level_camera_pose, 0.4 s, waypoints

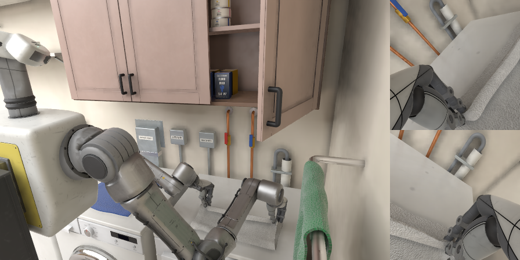R 295 696 850, 4 100 4, 55 -5 83, 0, tips 17 41 134, 26 54 136, 5 54 136, -11 51 132. L 19 694 975, 2 100 2, -71 3 -70, 0, tips 17 -40 135, 27 -53 135, 5 -55 135, -11 -51 131. Camera 754, -2 32 95, 100 5 0
R574674463504600504555495583000t500500500i500500500m500500500r500500500 L505674494502600502429503430000t500500500i500500500m500500500r500500500

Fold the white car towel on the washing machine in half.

R575680466503600504555495583000t506541478i492475487m501485492 L506680497502600502428503430000t504467485i493518492m500509495
